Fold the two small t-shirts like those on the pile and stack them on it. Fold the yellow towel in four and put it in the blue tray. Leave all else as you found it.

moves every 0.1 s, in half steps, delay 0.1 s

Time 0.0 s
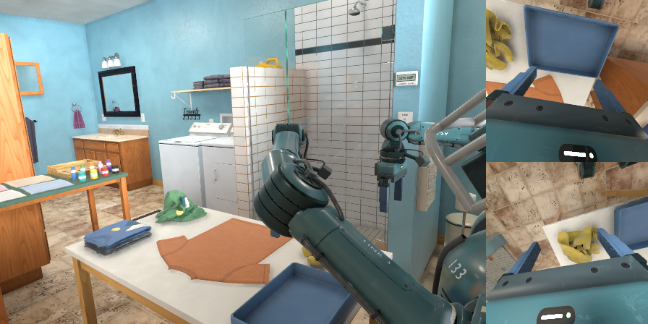C512 R603582475500600500432500426110e676536459 L524577433500600500433500426110e514534359

hold
R500496500 L500498500
R500488500e500488500 L500490500e500488500
R500478500e500476500 L500478500e500476500
R500468500e500466500 L500466500e500466500
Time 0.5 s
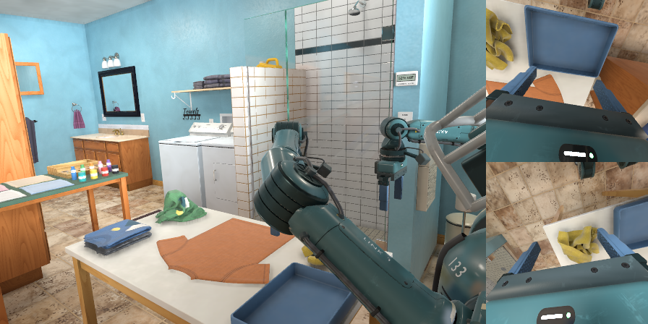C512 R603580475500600499432500426110e676535459 L524575433500600500433500426110e514533359

R500458500e500460500 L500458500e500460500
R500448500e499454498 L500448500e503456501
R500452500e499456498 L500450500e503456501
R500454500e499456498 L500454500e502458499
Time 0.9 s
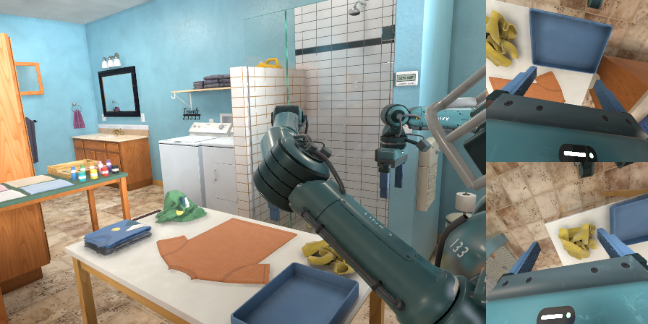C512 R603570475500600499432500426110e676527459 L524565433500600500433500426110e514525359

R500460500e500460500 L500460500e500460500
R500460500e500460500 L500460500e500460500
R500462500e501460502 L500462500e500460500
R500460500e500460500 L500460500e500460500
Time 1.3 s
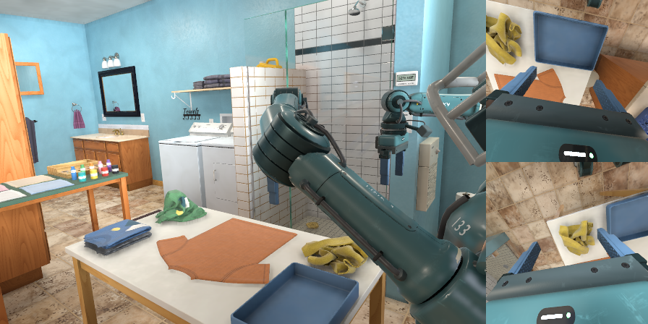C512 R603561475500600499432500426110e676518459 L524556433500600500433500426110e515516360

R500462500e500460500 L500462500e500460500
R500460500e500460500 L500460500e500460500
R500460500e500460500 L500460500e498460501
R500460500e500460500 L500460500e500460500
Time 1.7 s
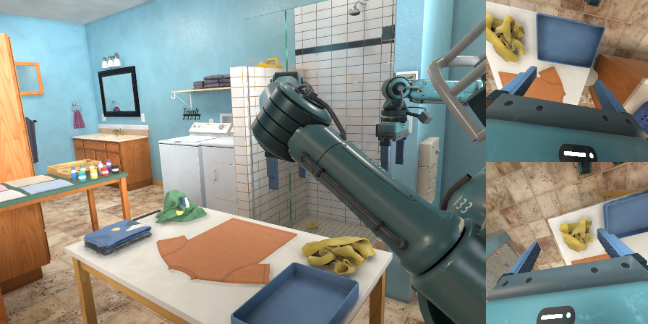C512 R603552475500600500432500426110e676509459 L525548433500600500433500426110e515507360

R500460500e500460500 L500460500e500460500
R500460500e500460500 L500460500e500458500
R500458500e500458500 L500458500e500458500
R500460500e500460500 L500460500e500460500
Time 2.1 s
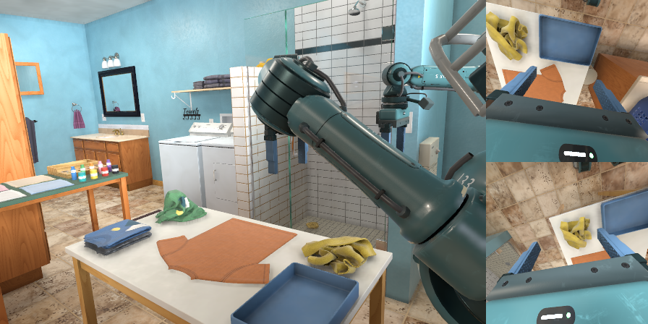C512 R603544475500600500432500426110e676500459 L525539433500600500433500426110e515498360

R500462500e500460500 L500462500e498460501
R500460500e500460500 L500460500e500460500
R500462500e501462502 L500462500e500460500
R500470500e501464502 L500470500e497462499
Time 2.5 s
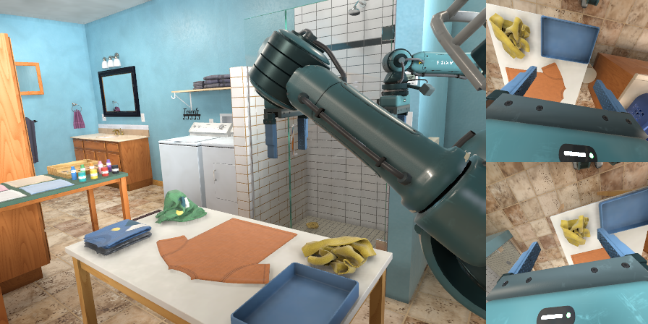C512 R603535475500600499432500426110e676492459 L524530433500600500433501426110e515490359

R500482500e501474504 L500482500e496472500
R500492500
L500498500
hold
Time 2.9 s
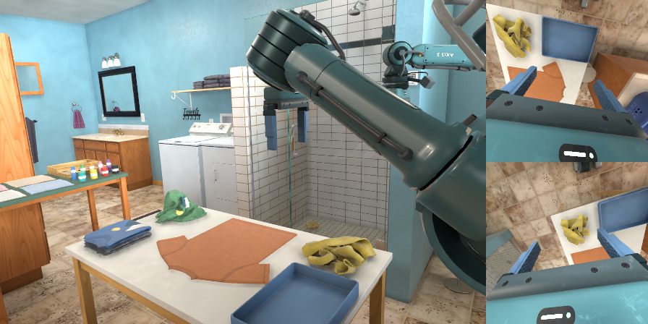C512 R603532475500600500432500426110e676486460 L525527433500600500433501426110e514484359

hold
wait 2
B500499500
B500496500
B500492500
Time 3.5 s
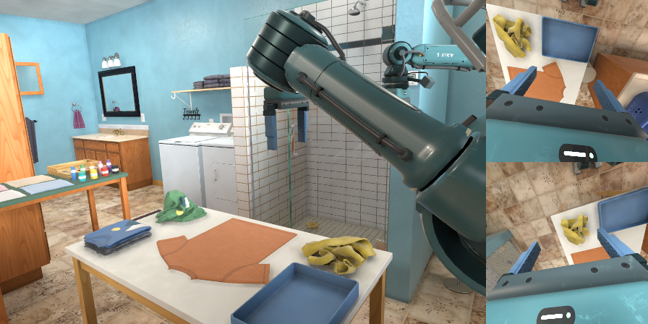C512 R603532475500600500432500426110e676486460 L525527433500600500433501426110e514484359

B500489500
B500487500
B500484500
B500481500
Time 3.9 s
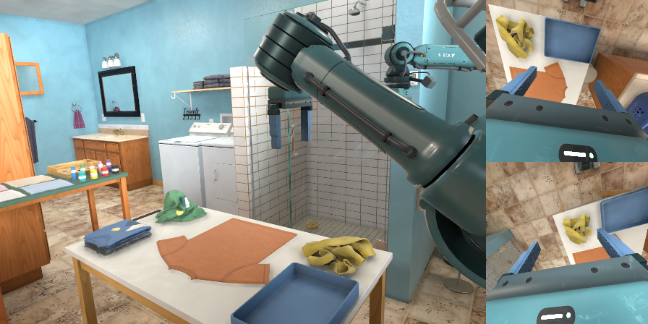C512 R606532478500600500432500426110e679486463 L528527437500600500433500426110e517484363

B500478500
B500476500
B500474500
B500472500
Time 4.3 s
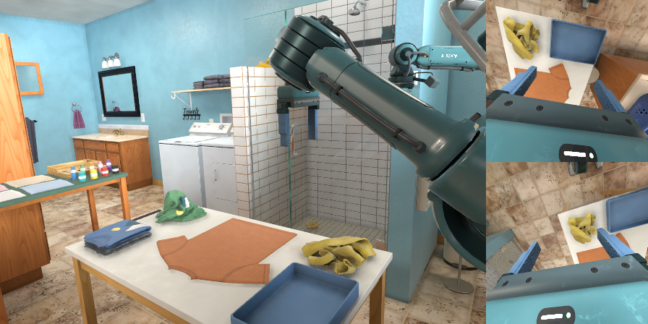C512 R612532485500600500432500426110e685486470 L534527443500600500433501426110e523484369

B500470500
B500468500
B500465500
B500464500
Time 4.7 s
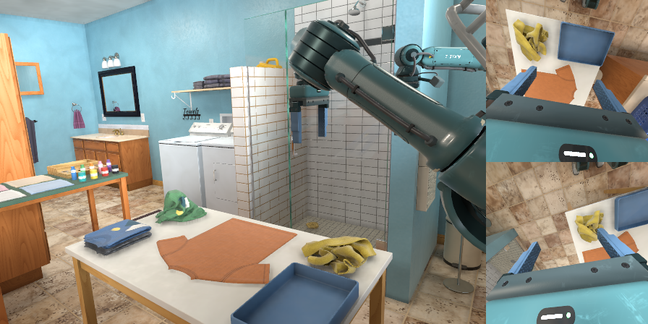C512 R621532494500600500432500426110e693486479 L542527453500600500433501426110e532484379

B500463500
B500462500
B500461500
B500461500
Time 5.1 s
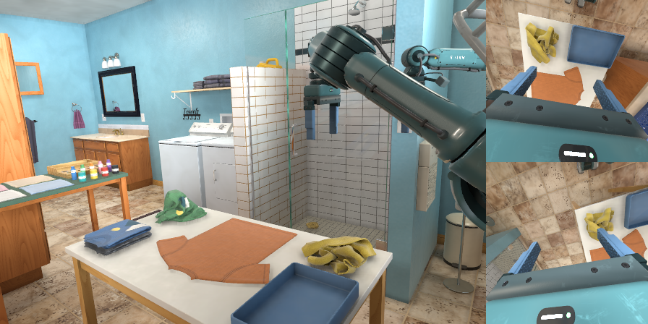C512 R631532506500600500432500426110e704486491 L553527464500600500433501426110e542484391

B500460500
B500460500
B500460500
B500460500
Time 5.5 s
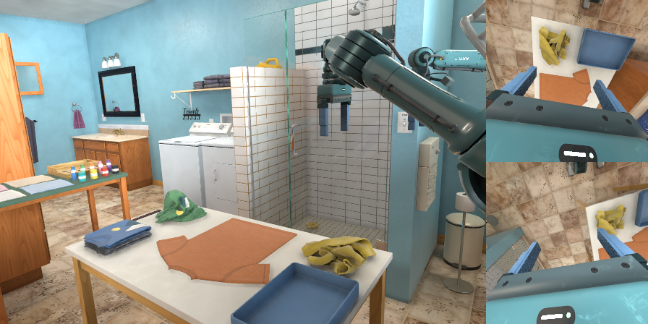C512 R643532519500600500432500426110e716486504 L564527477500600500433501426110e554484403

B500461500
B500461500
B500463500
B500464500
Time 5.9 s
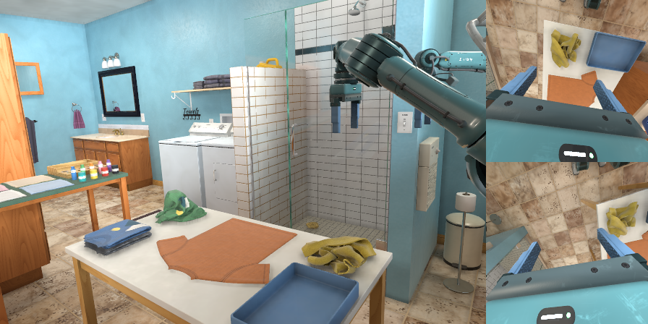C512 R654532531500600499432500426110e727486516 L576527490500600500433500426110e565484416

B500465500
B500467500
B500469500
B500470500
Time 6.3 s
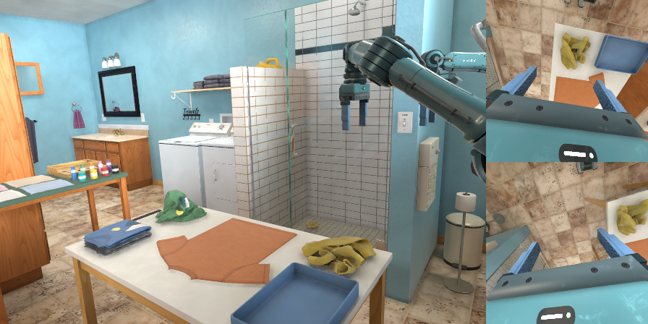C512 R665532542500600499432500426110e737486527 L586527501500600500433500426110e575484427

B500473500
B500475499
B500478499
B500480500
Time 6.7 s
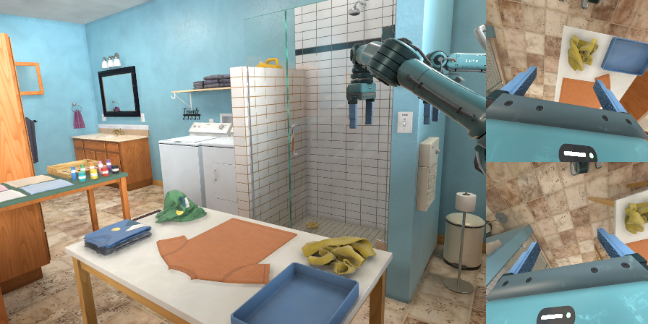C512 R673532551500600499432500426110e745486536 L594527510500600500433500426110e584484436

B500482501
B500485500
B500488500
B500491500
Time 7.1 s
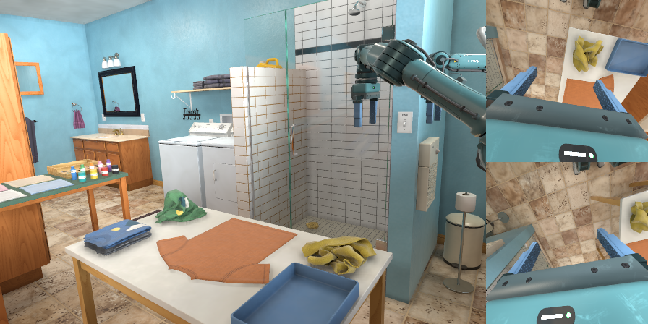C512 R678532557500600499432500426110e751486542 L599527516500600500433500426110e589484442

B500494500
hold
B500499501
B500498503
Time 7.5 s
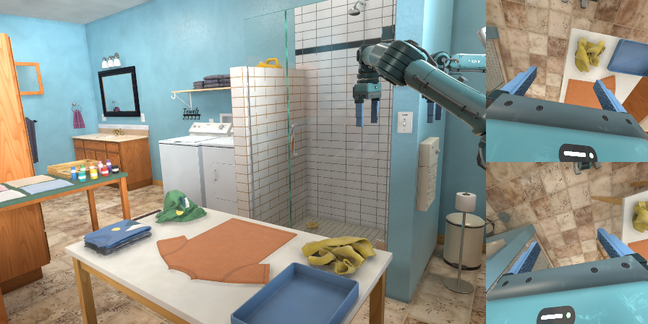C512 R680532559500600499432500426110e752486544 L601527518500600500433500426110e591484444

B500495507
B500493510
B500491513
B500489516
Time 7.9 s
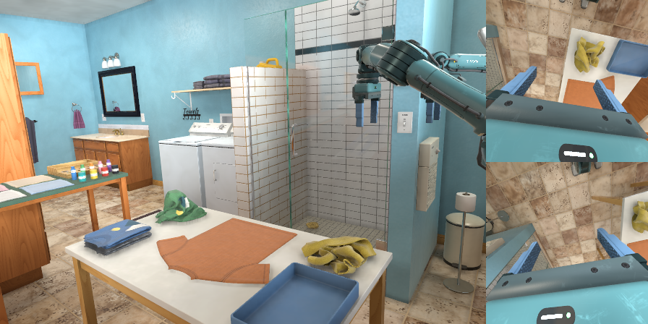C512 R679532560500600500434500425110e752486546 L601527518500600500434500425110e592484443

B500486520
B500484523
B500482525
B501480528
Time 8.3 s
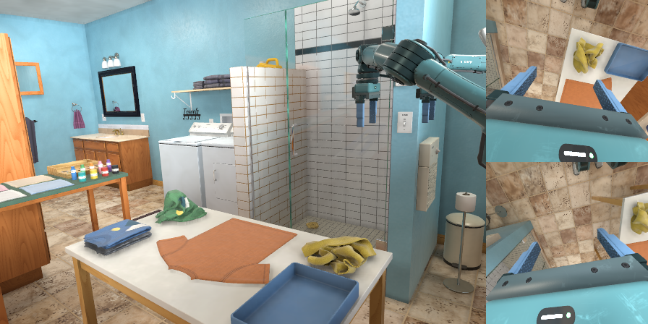C512 R676532564500600500438500422110e749486554 L600527517500600500439501421110e595484442

B501478531
B501476534
B501475536
B501473539
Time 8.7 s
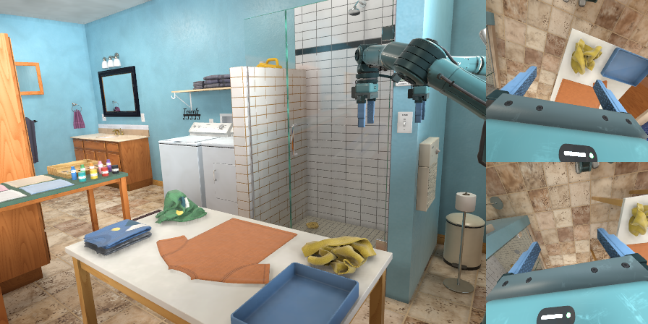C512 R670532569501600500445500416110e744486566 L599527516500600500446501416110e601484441

B501472541
B501470543
B501468546
B501467548
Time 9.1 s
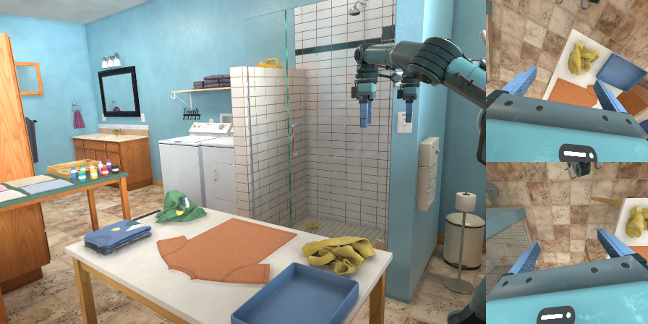C512 R662532575501600500456500410110e736486582 L598527514500600501457501410110e609484440

B502466549
B502465551
B502463554
B502462554
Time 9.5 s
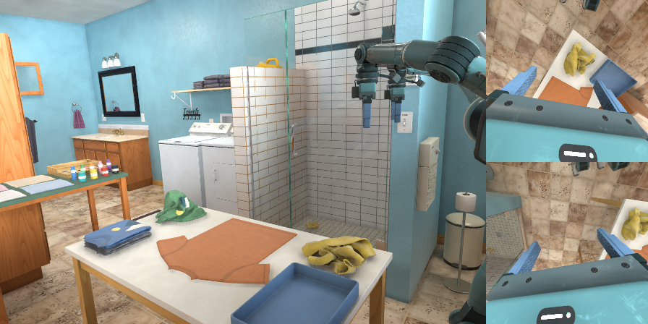C512 R651532582501600500470500405110e723486599 L597527511500600501470501404110e619484440

L500500500 B502461555
B502461556
B502460557
B502459559
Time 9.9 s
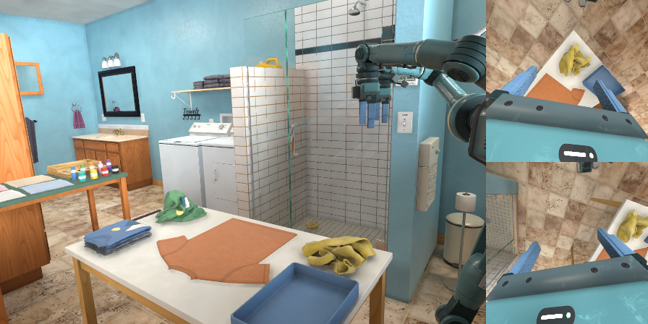C512 R638532587501600500486500401110e707486615 L597527508500600501486501401110e630484441

B502460559
B502459560
B502460558
B502459559
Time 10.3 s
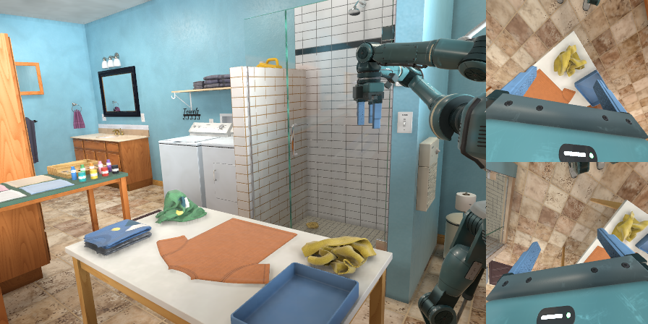C512 R624532590501600500503500400110e686486630 L596527505500600501504501400110e641484445

B503459559
B502459558
B502460558
B502460557
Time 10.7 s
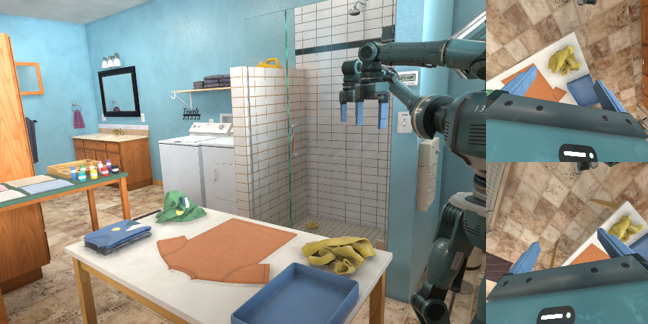C512 R609532590501600500521500402110e663486641 L597527502500600501522501402110e651484451

B502461556
B502461555
B502463554
B502463554
